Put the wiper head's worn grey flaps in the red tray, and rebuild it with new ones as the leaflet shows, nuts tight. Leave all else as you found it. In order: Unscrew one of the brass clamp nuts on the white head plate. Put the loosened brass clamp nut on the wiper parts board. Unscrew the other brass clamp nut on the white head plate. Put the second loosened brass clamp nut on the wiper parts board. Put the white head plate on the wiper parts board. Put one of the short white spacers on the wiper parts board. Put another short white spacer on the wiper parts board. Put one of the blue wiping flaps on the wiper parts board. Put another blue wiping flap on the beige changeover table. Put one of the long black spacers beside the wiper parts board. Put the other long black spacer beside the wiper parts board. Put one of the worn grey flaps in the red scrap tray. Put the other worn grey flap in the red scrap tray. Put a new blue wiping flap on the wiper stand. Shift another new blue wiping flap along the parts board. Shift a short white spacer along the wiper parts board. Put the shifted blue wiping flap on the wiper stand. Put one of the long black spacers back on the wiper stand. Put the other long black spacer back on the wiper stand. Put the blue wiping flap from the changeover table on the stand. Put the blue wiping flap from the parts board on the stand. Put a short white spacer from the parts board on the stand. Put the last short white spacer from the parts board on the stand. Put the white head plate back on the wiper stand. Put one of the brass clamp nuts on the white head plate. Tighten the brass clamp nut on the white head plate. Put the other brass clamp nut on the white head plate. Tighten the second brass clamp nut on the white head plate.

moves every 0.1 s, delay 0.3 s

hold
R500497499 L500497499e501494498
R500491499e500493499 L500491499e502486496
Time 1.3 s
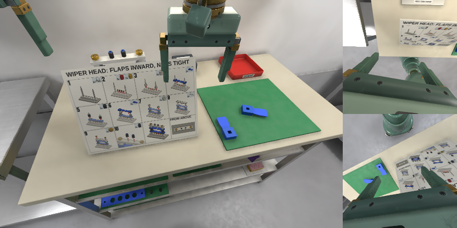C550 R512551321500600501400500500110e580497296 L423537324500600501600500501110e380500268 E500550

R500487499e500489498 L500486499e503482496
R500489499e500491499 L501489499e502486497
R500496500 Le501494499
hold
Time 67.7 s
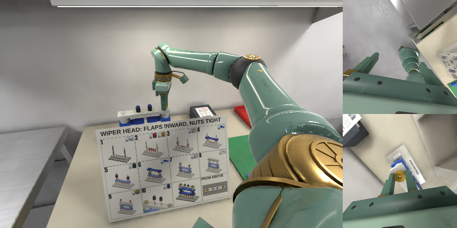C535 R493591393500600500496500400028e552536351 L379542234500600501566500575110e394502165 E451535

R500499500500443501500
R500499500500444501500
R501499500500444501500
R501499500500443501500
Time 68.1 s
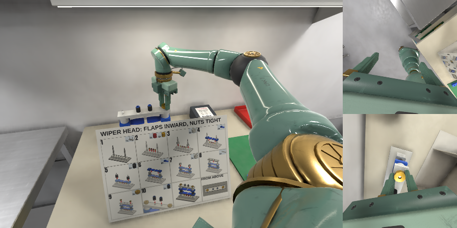C535 R493591393501600500573499432028e552534351 L379542234500600501566500575110e394502165 E451535

R501499500500443501500
R501499500500443501500
R501499500500443501500e500494499 Le500500500
R501499500500443501500
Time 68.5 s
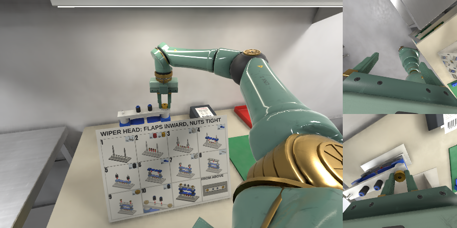C535 R493591393501600500598499521028e551532350 L379542234500600501566500575110e394502165 E451535

R501499500500443501500
R501499500499443501500
R501499500499444501500
R501499500499444501500
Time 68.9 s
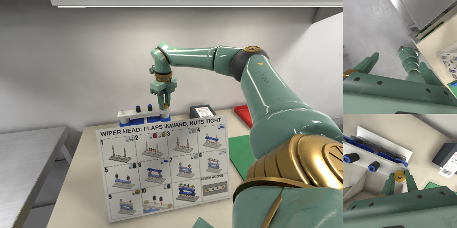C535 R494591393501600500557499582028e551531350 L379542234500600501566500575110e394502165 E451535

R501499500500443501500
R501499500500443501500
R501499500499443500500
R501499500500443500500
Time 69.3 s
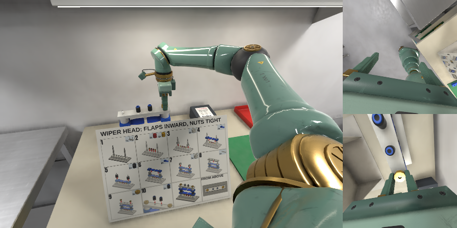C535 R493591393500600500475500597028e551530350 L379542234500600501566500575110e394502165 E451535

R501499500500445501500
R501499500500453500500
R501499500500464500500e497495500
R501500500500479500500
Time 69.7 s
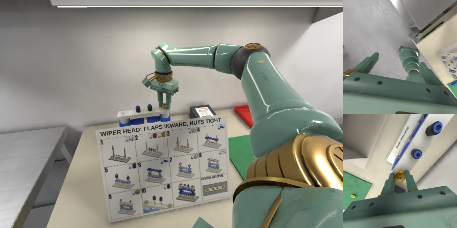C535 R493591393500600500411500545028e551529350 L379542234500600501566500575110e394502165 E451535

R501500500500493500514
R501500500500499500510
hold
hold
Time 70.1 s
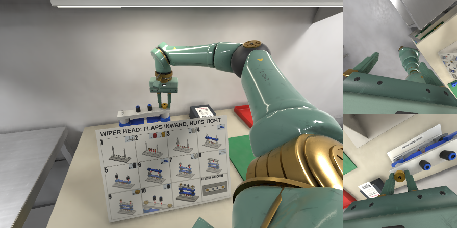C535 R493591393500600500400500502028e551527350 L379542234500600501566500575110e394502165 E451535

R500499499500503500500
R500499500500515500500
R500499500500529500500
R500499500500542500500
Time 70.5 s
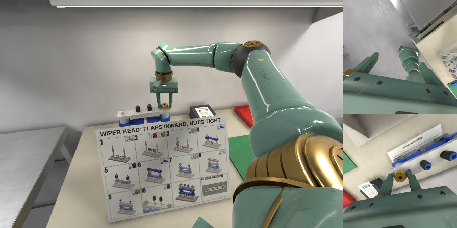C535 R493591393500600500400500502038e551527350 L378542234500600501566500575110e394502165 E451535

R500500499500552500500
R501500500500556500500
R501500500500557500500
R500500499500557500500
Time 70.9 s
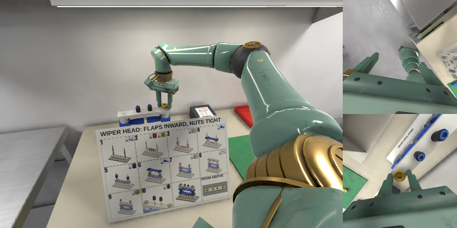C535 R493591393500600500413500550038e551528350 L378542234500600501566500575110e394502165 E451535

R500500499500556500500
R500499500500556500500
R500499500500557500500
R500499500500557500500e500501500
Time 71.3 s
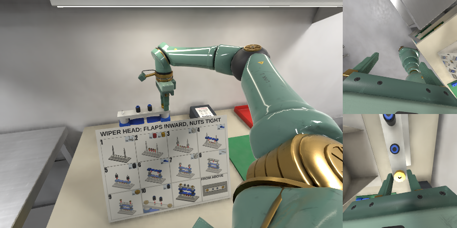C535 R493591393500600500491500600038e551530350 L378542234500600501566500575110e394502165 E451535

R500500499500557500500
R500499499500557500500
R501499500499556500500
R501500500499556499500
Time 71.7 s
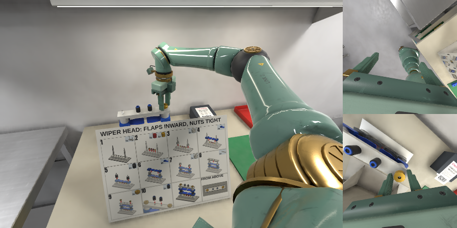C535 R493591393500600500561500579038e551531350 L379542234500600501566500575110e394502165 E451535

R500500500500557499500
R500500500500557500500
R501500499500557500500e501499501
R501500499500557499500
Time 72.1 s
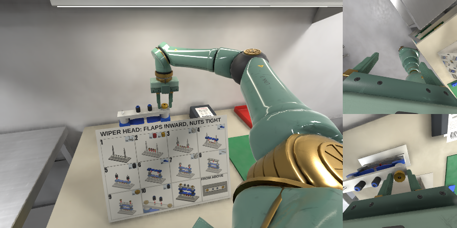C535 R493591393500600500600500505038e551532350 L378542234500600501566500575110e394502165 E451535

R500499499500556500500
R500499500500556500500
R500500500499556500500
R500500499499557500500
